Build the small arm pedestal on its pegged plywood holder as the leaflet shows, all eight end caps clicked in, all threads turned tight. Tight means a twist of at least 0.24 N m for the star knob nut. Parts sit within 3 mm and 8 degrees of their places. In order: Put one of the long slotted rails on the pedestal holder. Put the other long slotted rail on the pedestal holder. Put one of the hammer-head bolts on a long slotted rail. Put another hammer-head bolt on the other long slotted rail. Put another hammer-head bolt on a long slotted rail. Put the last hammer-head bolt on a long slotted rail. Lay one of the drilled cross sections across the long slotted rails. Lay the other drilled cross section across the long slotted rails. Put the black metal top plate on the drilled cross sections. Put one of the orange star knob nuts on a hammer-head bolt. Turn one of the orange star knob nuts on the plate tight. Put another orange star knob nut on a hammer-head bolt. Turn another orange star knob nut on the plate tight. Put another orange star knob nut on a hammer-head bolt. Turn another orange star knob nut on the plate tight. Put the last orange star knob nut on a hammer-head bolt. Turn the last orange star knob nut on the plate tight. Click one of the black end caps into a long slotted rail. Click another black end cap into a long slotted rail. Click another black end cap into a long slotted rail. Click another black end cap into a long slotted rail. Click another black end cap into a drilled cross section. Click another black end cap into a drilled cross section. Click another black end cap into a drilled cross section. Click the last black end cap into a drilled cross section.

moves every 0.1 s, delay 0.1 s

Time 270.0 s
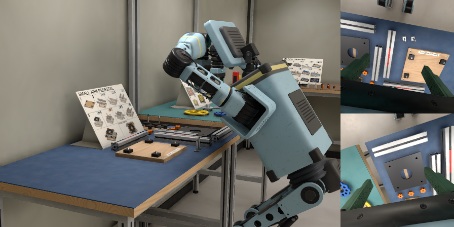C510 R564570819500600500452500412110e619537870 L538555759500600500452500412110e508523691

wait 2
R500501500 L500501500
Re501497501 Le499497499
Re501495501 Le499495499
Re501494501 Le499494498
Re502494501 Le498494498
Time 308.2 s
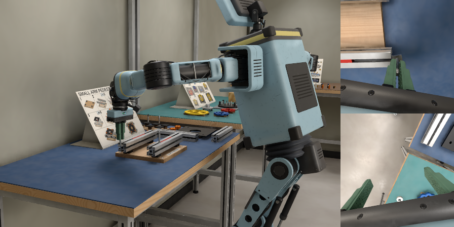C510 R614579848500600500402500482110e691530841 L448606700500600500436500423007e490532638

hold
L502500500
L502500500
L501500500500503499500
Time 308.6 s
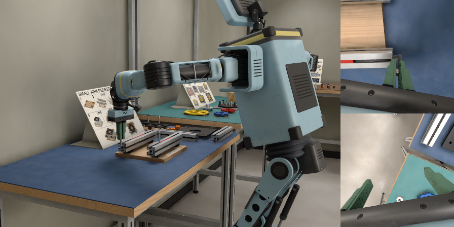C510 R614579848500600500402500482110e691530841 L449606700499600500436500423007e490532637

L501500502499506499500
L500500503499509500500e497497505
L500500503500510500500
L500500502500506500500
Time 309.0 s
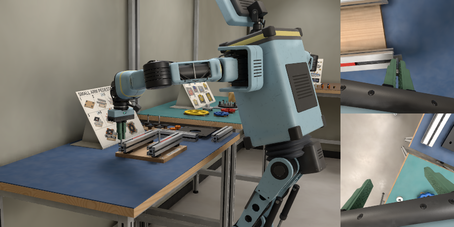C510 R614579848500600500402500482110e691530841 L449606701500600499429500430007e489531638

hold
hold
L501500504500502500500
L503500509500503500500
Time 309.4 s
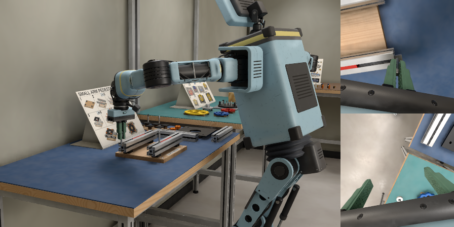C510 R614579848500600500402500482110e691530841 L449606702500600499426500433007e489531639

L506500516500503500500
L509501522
L511501524
L511501525
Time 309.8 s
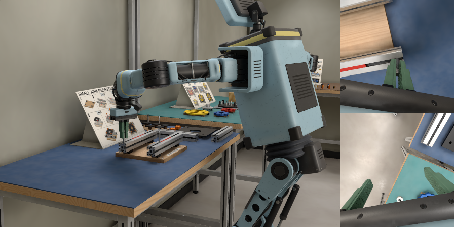C510 R614579848500600500402500482110e691530841 L452606709500600499424500435007e487531644

L511501525
L511501524e495498515
L508501518
L505501511
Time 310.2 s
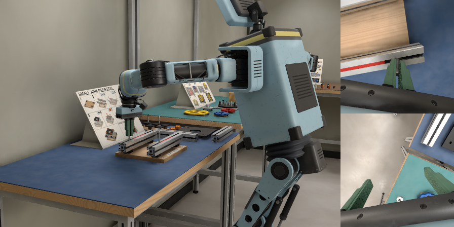C510 R614579848500600500402500482110e691530841 L457606719500600499424499435007e484531651

L502501505
hold
hold
hold
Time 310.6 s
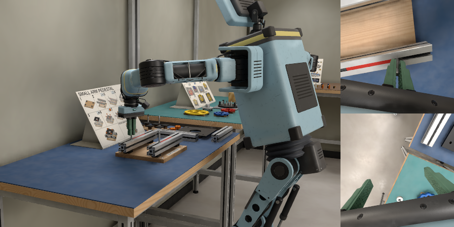C510 R614579848500600500402500482110e691530841 L458606721500600499424499435007e484531652

L500501501501500500515
hold
hold
hold
L500496499
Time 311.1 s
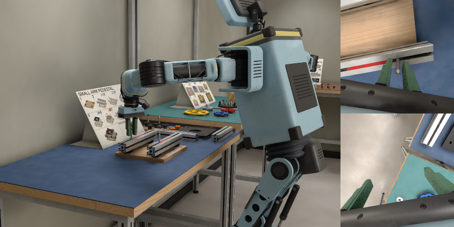C510 R614579848500600500402500482110e691530841 L458606721500600500424500435022e484532652

L500490499
L499482500
L500475500
L504472495
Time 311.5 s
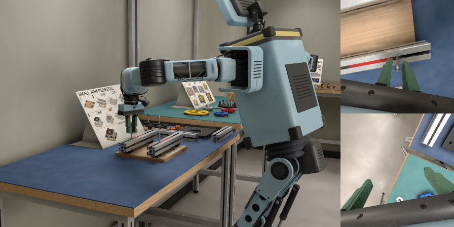C510 R614579848500600500402500482110e691530841 L458599721500600500424500435022e485529650

L510472486
L518474475
L526477464
L532479457
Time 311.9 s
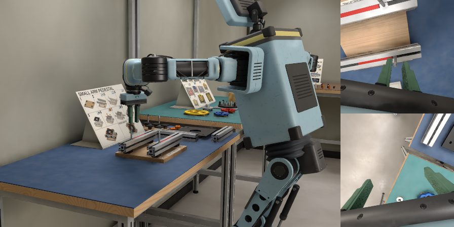C510 R614579849500600500402500482110e691530841 L464588713499600500424500435022e490526638

L534481455
L534484454
L535487454499501499500
L532491458
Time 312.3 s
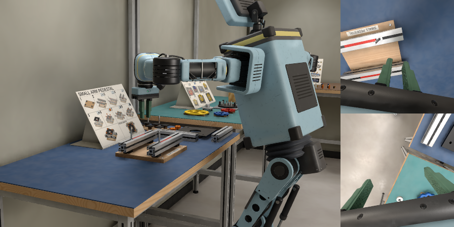C510 R614579848500600500402500482110e691530841 L478580693499600500424500435022e504527617

L525496466
L516499478
L507500490
hold
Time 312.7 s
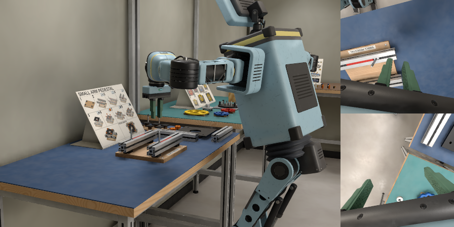C510 R614579848500600500402500482110e691530841 L488578680499600500423500436022e514528608

hold
hold
B503499504
B510498516
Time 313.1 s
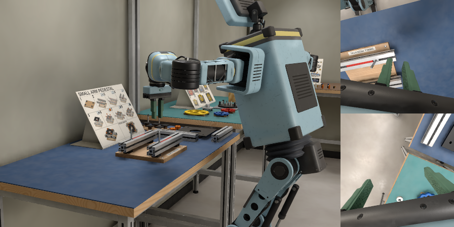C510 R613579849500600500402500481110e690530842 L488578680500600500424500435022e514528608

B521497532
B532496547
B540495558
L498501502 B544494564
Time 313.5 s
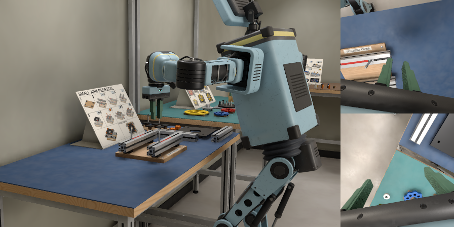C510 R587579857500600500405500469110e664530860 L485578673500600500433500426022e520528605

B545494567
B543495565
B539496559
B532496547
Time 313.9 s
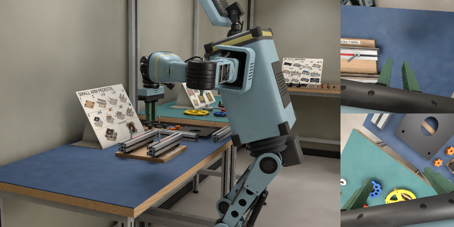C510 R550579862500600500412500452110e620530881 L482578663500600500447500415022e530528602

B522497533
B511498517
hold
hold
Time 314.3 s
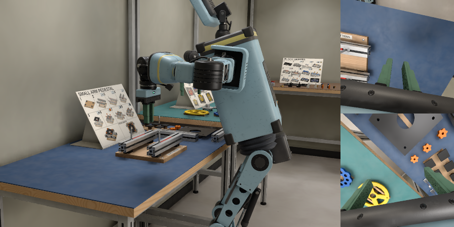C510 R531579862501600500417500445110e605530886 L480579658500600500455500411022e533528601

hold
hold
hold
hold
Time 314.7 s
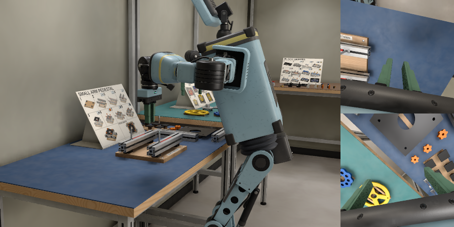C510 R532579862500600500416500445110e606530885 L481579658500600500454500411022e533528601

hold
hold
hold
R487503506500503500460
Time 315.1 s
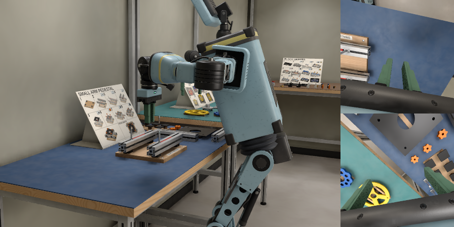C510 R532579862500600500416500445110e606530885 L481579658500600500454500411022e533528601

R472507512500506500460
R460510517500509500460
R453510520500511500460
R450512521500511500460
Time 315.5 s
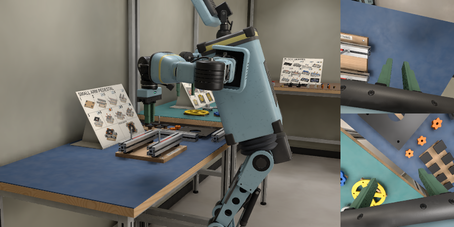C510 R519582868500600499411500454073e591526888 L481579658500600500454500411022e533528602

R449514522501509501470
R450516522501508501500e454493497
R450518521500508501500e451493493
R450519521500508501500
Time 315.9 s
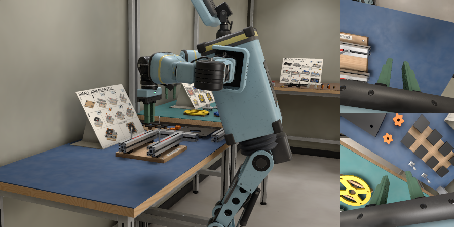C510 R494590879501600499405500469036e570523886 L481579658500600500454500411022e533528602

R452521520501507501500
R454527520501507500500
R456525519500507501500
R464524516501505501500
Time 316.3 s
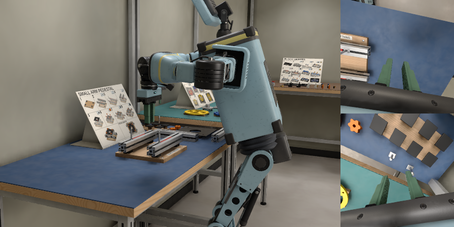C510 R476599886501600499402501478036e548527879 L481579658500600500454500411022e533527601

R474520511501503501500
R486511506
hold
hold
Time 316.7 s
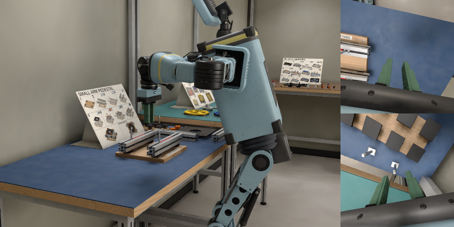C510 R466606890500600500402500482036e539531874 L481579658500600500454500411022e533527601

hold
R502508501500495500500
R505516502500491500500
R506523502500491500500
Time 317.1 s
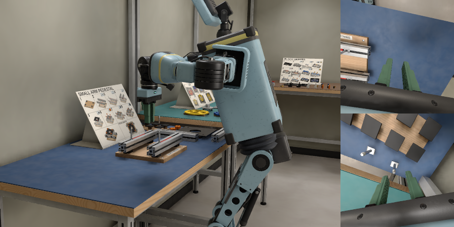C510 R467608890500600500403500477036e540532874 L481579658500600500454500411022e533527601

R504526501501493500500
R502528500
R500526500
R500516500
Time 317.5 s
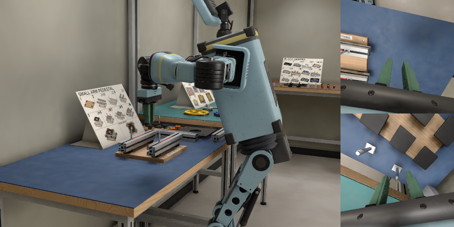C510 R469620891500600501405500469036e539538873 L481579658500600500454500411022e533527601

hold
hold
R500500500500500500464
hold
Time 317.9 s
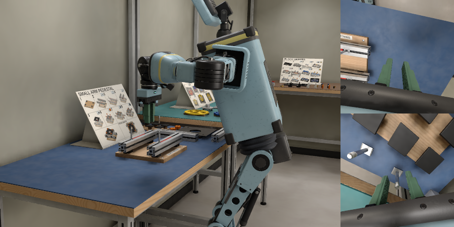C510 R469622891500600501405500469036e538539873 L481578658500600500454500411022e533527601

hold
hold
hold
hold
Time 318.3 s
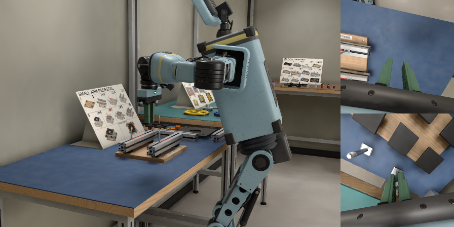C510 R469623891500600501405500469007e538539873 L481579658500600500454500411022e533527601

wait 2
R500490500
R500480498500499500500e504485506
R501472489500494500500
R503470477500488500500
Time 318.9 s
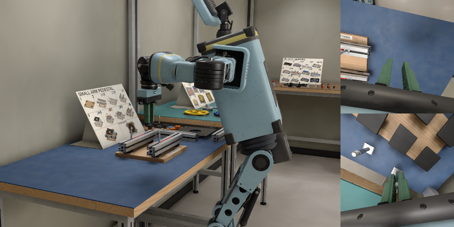C510 R469617890500600501405500467007e541534875 L481579658500600500454500411022e533528602

R505470464500479500500
R507476452499471499500
R507481446499469499500
R506485444500471499500
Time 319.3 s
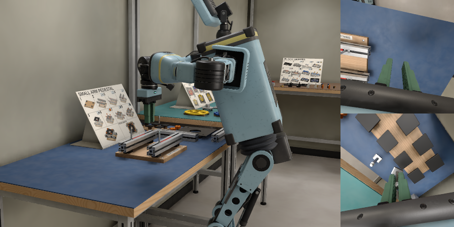C510 R471605872500600501423500437007e545527878 L481578658500600500454500411022e533528601

R506489444500473500500
R507492442499475500500e491492495
R507494443500477499500e487492492
R507497442500477499500e483495489
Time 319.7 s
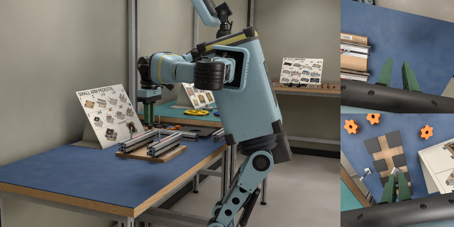C510 R474600847499600500454500411007e542524876 L481579658500600500454500411022e533528602

R506499442499478500500
R507501442499478500500
R507502442500478500500
R507503443500478500500
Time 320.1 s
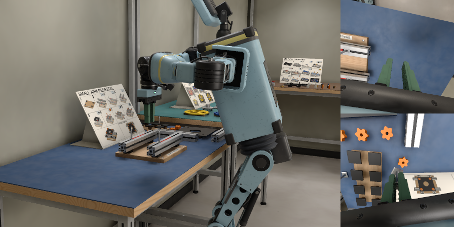C510 R478600819499600500491500400007e532524869 L481579658500600500454500411022e533528602

R507505442500478500500e471500474
R507507443500478500500e470500469
R507508444500477499500
R506508445499478500500
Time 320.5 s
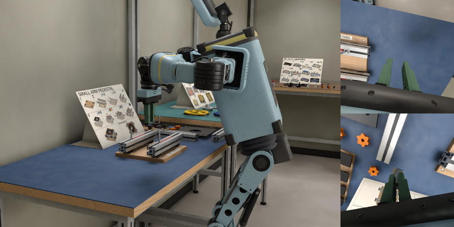C510 R480602796500600500521501402007e519524856 L481578658500600500454500411022e533528601

R505509454500483500500
R504507465500489500500
R503505480
hold
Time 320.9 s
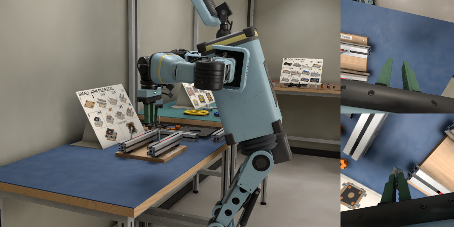C510 R483606777500600500543500410007e512527845 L481579658500600500454500411022e533528602

hold
hold
R501500497
R502501494499500500500
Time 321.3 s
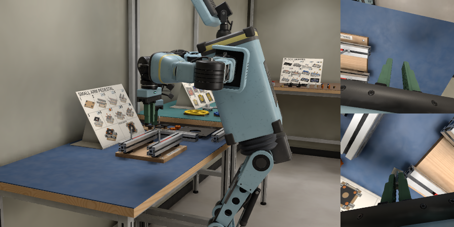C510 R483606777500600500542500409007e512528845 L481578658500600500454500411022e533528601

R502501492
R501501493
R500501495
R499501496
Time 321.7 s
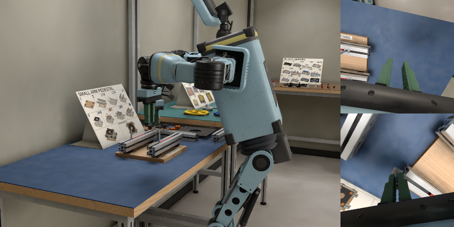C510 R484607774500600499542499409007e511528843 L481579658500600500454500411022e533528601

R499500497
R499499498
R498499499
hold
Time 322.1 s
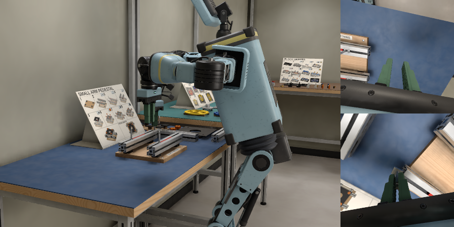C510 R483607773500600499542499409007e510528842 L481579658500600500454500411022e533528601

R498500500
R498500500
R498500499500503501500
R498500498500506501500
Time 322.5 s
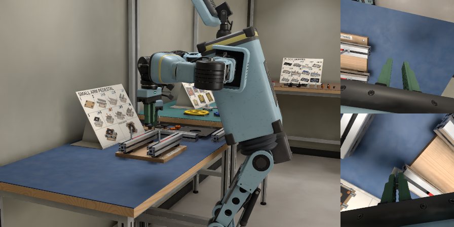C510 R483607773500600499541499409007e510529842 L481578658500600500454500411022e533528601

R498500498500509501500
R499500497500510501500
R499499498500507501500
hold
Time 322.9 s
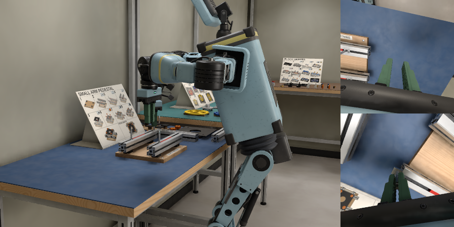C510 R483607771500600499530499405007e510529841 L481578658500600500454500411022e533528601

hold
R498500497500502500500
R496500492500503500500
R493500484e493498484
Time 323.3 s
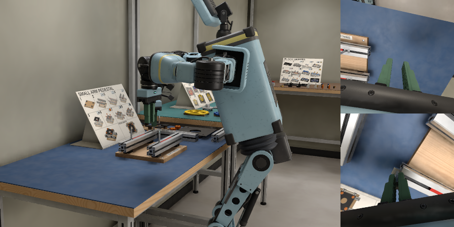C510 R482607770500600499527499404007e509529840 L481578658500600500454500411022e533528601

R490500478500501500500
R489499476
R489499475500500501500
R489499475
